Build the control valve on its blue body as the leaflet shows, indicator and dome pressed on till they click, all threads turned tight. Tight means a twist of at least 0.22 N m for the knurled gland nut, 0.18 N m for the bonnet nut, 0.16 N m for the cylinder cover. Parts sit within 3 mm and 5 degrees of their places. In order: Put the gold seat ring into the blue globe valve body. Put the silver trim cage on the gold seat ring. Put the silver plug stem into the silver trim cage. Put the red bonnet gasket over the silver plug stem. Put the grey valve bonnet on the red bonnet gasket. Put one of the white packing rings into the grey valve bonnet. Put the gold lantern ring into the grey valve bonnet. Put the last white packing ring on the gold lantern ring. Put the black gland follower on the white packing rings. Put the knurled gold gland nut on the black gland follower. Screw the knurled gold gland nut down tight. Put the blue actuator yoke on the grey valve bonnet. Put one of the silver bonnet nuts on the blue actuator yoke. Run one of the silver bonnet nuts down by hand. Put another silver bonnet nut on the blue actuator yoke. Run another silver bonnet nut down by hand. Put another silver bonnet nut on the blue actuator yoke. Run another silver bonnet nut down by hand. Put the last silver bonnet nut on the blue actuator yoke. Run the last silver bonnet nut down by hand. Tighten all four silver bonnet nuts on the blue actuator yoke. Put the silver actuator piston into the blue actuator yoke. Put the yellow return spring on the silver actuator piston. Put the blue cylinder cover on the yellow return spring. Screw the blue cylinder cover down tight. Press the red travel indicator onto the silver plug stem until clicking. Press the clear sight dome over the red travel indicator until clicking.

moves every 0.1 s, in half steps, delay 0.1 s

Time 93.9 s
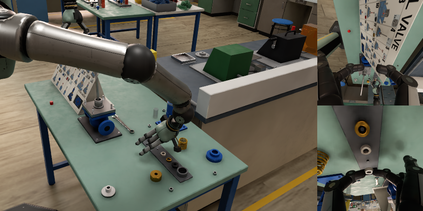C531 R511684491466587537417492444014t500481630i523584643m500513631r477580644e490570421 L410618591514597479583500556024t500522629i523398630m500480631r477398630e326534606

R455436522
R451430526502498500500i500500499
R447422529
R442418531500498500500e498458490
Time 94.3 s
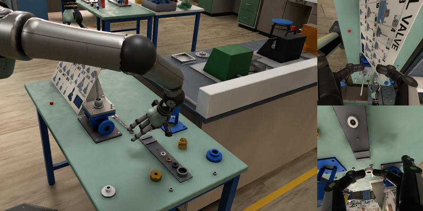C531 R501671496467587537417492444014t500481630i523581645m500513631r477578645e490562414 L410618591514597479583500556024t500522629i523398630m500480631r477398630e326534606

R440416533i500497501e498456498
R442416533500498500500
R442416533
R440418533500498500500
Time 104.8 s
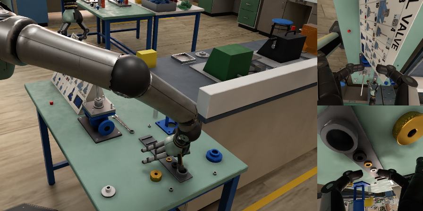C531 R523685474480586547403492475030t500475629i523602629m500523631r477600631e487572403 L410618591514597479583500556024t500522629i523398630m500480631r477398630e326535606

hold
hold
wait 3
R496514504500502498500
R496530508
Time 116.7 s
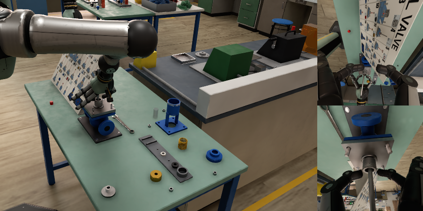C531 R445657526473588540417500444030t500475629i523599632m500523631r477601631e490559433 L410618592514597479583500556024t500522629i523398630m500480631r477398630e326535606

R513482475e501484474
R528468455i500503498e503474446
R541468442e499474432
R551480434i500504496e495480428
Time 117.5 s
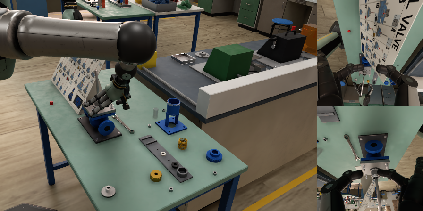C531 R465654507472587540417499444030t500475629i523602630m500523631r477601631e489555412 L410618591514597479583500556024t500522629i523398630m500480631r477398630e326535606

R582554464
R582556466500500502500e504520504
R580556464498500502500e503520514
R582552462498502502500e501528512
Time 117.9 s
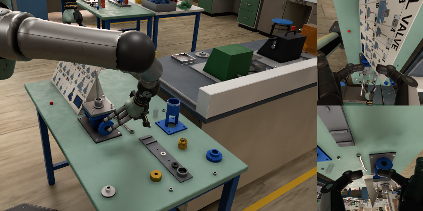C531 R483666499470587539418497443030t500475629i523602629m500523631r477601631e489559409 L410618591514597479583500556024t500522629i523398630m500480631r477398630e326535606

R582552458e500538508 L498500498
R582548458500500502500
R580544454500500502500
R574538456498500502500
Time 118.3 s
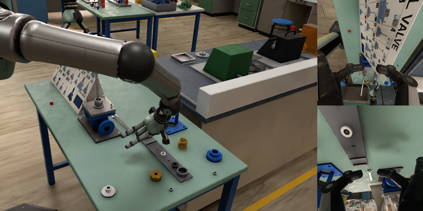C531 R502678491468586539418494444030t500475629i523602629m500523631r477601631e489566411 L410618591514597479583500556024t500522629i523398630m500480631r477398630e326535606

R564532457498502502500
R550522466
R533514476500500500500
R521506485
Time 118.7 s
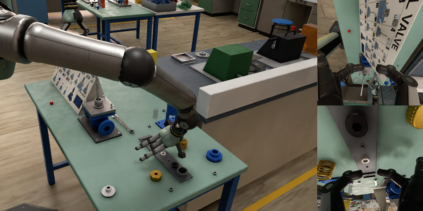C531 R515684483467586538417493444030t500475629i523602629m500523631r477601631e489571416 L410618591514597479583500556024t500522629i523398630m500480631r477398630e326535606

R508502492
hold
R498498500
hold
hold
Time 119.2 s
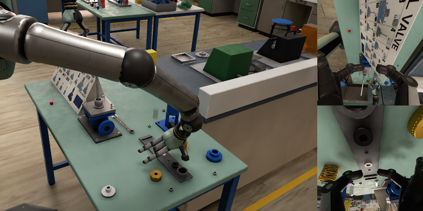C531 R517685482467586538418493444030t500475629i523602629m500523631r477601631e489573418 L410618591514597479583500556024t500522629i523398630m500480631r477398630e326535606

hold
R496516504498500500500
R496532508
R498528506
R500512502
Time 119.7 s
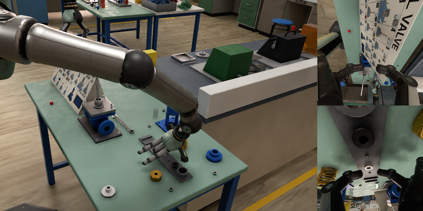C531 R517689483466587537418492444030t500475629i523602629m500523631r477601631e489575421 L410618591514597479583500556024t500522629i523398630m500480631r477398630e326535606

R498502498
hold
R498498498
hold
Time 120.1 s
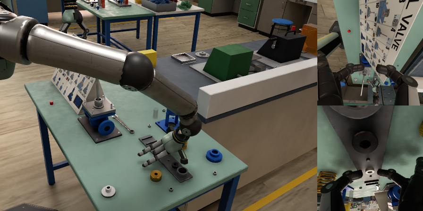C531 R517691483466587537418492444030t500475629i523602629m500523631r477601631e489577421 L410618591514597479583500556024t500522629i523398630m500480631r477398630e326535606

hold
hold
Rt500503500m500496500r500502498
Rt500505500m500495500
Rm500495500
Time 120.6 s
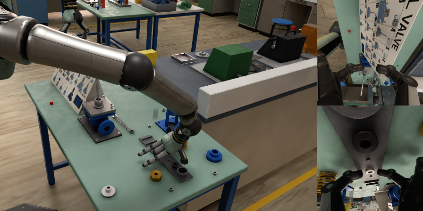C531 R517691483466587537418492444030t500475629i523602629m500523631r477601631e489577421 L410618591514597479583500556024t500522629i523398630m500480631r477398630e326535606

Rt500504500m500495500
Rt500503500m500495500
Rt500503500m500495500
Rt500503500m500495500
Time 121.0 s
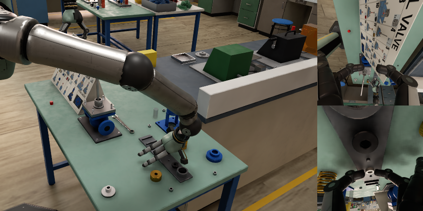C531 R517691483466587537418492444018t500480629i523602629m500516631r477600631e489577421 L410618591514597479583500556024t500522629i523398630m500480631r477398630e326535606

Rt500504500m500495500
Rt500499500m500499500
Rt500501498i500499501m500496497r500501499
Rt500503497i500495505m500493495r500498502
Ri500494505m500494496r500494505
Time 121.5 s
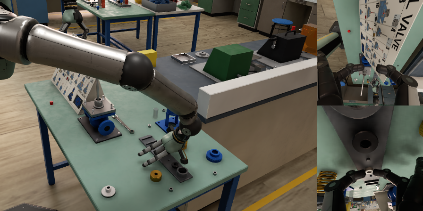C531 R517691483467587537417492444015t500481629i523602629m500513631r477600631e489577421 L410618591514597479583500556024t500522629i523398630m500480631r477398630e326535606

R498496500t500505498i500494505m500493497r500493506
R498492500i500494505r500493505
R498484498i500494505r500494504
R498476498i500493505r500496503
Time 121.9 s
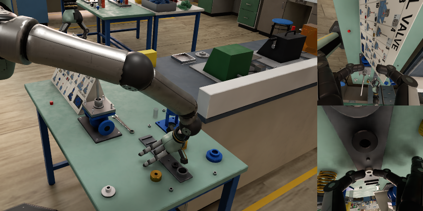C531 R517690483466587537418492444015t500481629i523596634m500513631r477594636e489576421 L410618591514597479583500556024t500522629i523398630m500480631r477398630e326535606

R498474500r500494504
R498480500
R500488500i500496502r500498501
Ri500496502
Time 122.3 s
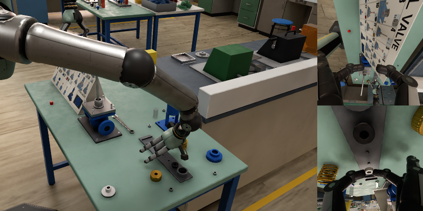C531 R517686483467587537417492444014t500481629i523589640m500513631r477587641e489573419 L410618591514597479583500556024t500522629i523398630m500480631r477398630e326535606

R498498498i500495503r500499500
Ri500495503r500498501
Rt500504498r500496502
R486488505r500496502
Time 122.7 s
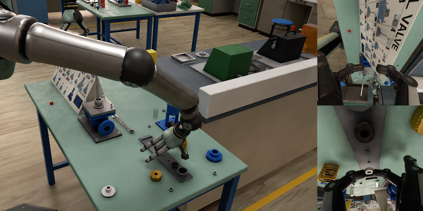C531 R517685483467587537418492444014t500481629i523583643m500513631r477585642e489573419 L410618591514597479583500556024t500522629i523398630m500480631r477398630e326535606

R463468518
R447448527r500497501
R438436533r500497501
R436428535
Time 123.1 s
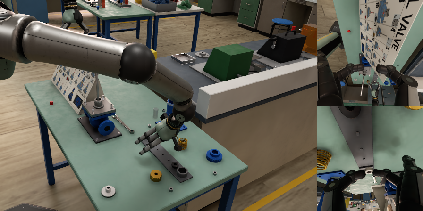C531 R509677487467587537417492444014t500481629i523582644m500513631r477581644e489568414 L410618591514597479583500556024t500522629i523398630m500480631r477398630e326535606

R434422537500498502500m500492496r500497501
R436420537
R438418537500498500500
R438420535
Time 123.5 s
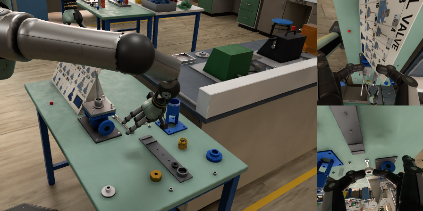C531 R496662495466587537418492444014t500481629i523582644m500513631r477578645e489560408 L410618591514597479583500556024t500522629i523398630m500480631r477398630e326535606

R436418535
R436418535500498502500
R436418537
R434422539500498500500e501466518
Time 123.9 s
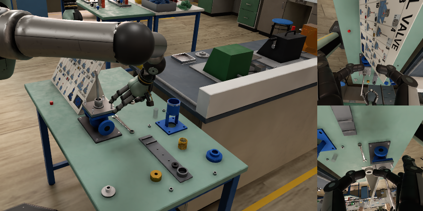C531 R481642503466587536418492443014t500481629i523582644m500513631r477578645e488553406 L410618591514597479583500556024t500522629i523398630m500480631r477398630e326535606

R432424539e501464524
R430426541500498500500e500466532
R428432545e500468542
R424442548500498502500
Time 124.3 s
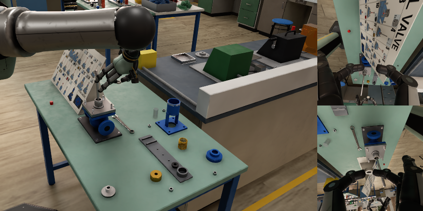C531 R466626512467587536419493442014t500481629i523582644m500513631r477578645e488546411 L410618591514597479583500556024t500522629i523398630m500480631r477398630e326535606

R419452552
R422470550500498500500
R432492545
R455506530
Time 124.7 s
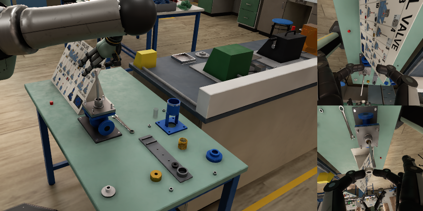C531 R451618522466587535419492441014t500481629i523582644m500513631r477578645e488541423 L410618591514597479583500556024t500522629i523398630m500480631r477398630e326535606

R479508511
R496504498
R500502494
hold
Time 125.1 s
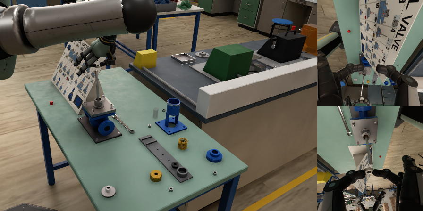C531 R445620526466587535419492441014t500481629i523582644m500513631r477578645e489542428 L410618592514597479583500556024t500522629i523398630m500480631r477398630e326535606

hold
hold
hold
hold
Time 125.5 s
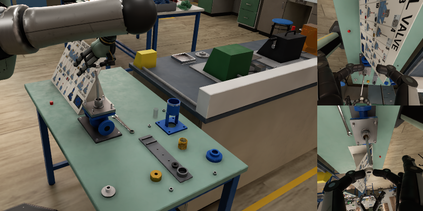C531 R445620526466587535420492441014t500481629i523582644m500513631r477578645e489542428 L410618592514597479583500556024t500522629i523398630m500480631r477398630e326535606

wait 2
R498500496
R496502494
R494504492502500498500
R494506492
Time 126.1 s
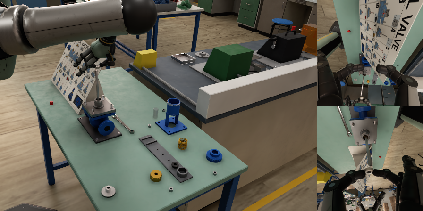C531 R444620526466587535420492441014t500481629i523582644m500513631r477578645e489542428 L410618592514597479583500556024t500522629i523398630m500480631r477398630e326535606

R496508492
R496508494
R498508496
R498510498
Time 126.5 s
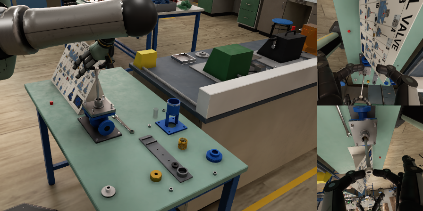C531 R444622525466587536419493441014t500481629i523582644m500513631r477578645e489543427 L410618591514597479583500556024t500522629i523398630m500480631r477398630e326535606

R498508498
hold
hold
hold
R502522498e502504504
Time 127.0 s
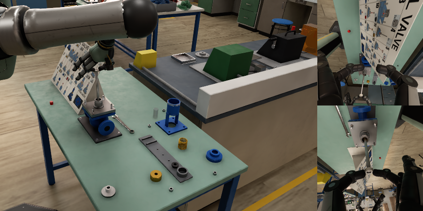C531 R444624525466587536419493441014t500481629i523582644m500513631r477578645e489544428 L410618592514597479583500556024t500522629i523398630m500480631r477398630e326535606

R506550500
R506564500
R504568500
R500574498
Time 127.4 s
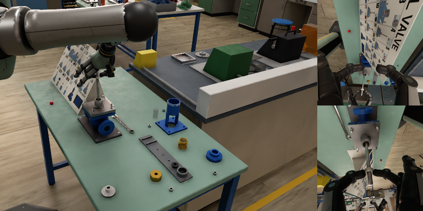C531 R445633525466587535420493441014t500481629i523582644m500513631r477578645e490548429 L410618592514597479583500556024t500522629i523398630m500480631r477398630e326535606

R500576496
R498568496
R500552498
R498532498
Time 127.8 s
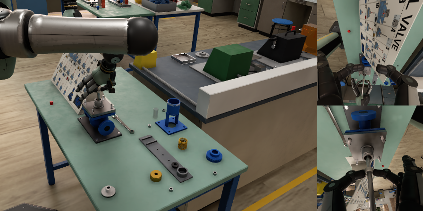C531 R445649525466587536420493441014t500481629i523582644m500513631r477578645e490558432 L410618592514597479583500556024t500522629i523398630m500480631r477398630e326535606

R500514498e502500508
Re502494506
hold
R498500496
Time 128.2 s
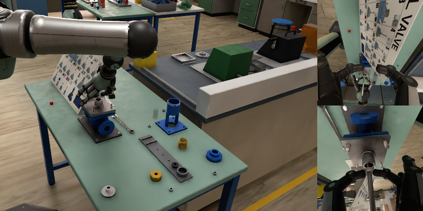C531 R445653526466587536419493441014t500481629i523582644m500513631r477578645e490560433 L410618592514597479583500556024t500522629i523398630m500480631r477398630e326535606

hold
hold
hold
R498500498
R498504498500498498500
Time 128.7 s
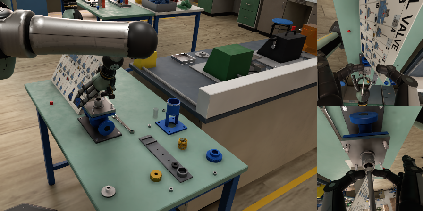C531 R445654525466587536419493441014t500481629i523582644m500513631r477578645e490560433 L410618592514597479583500556024t500522629i523398630m500480631r477398630e326535606

R498508496
R498510496502500498500
R500510498
R500508498
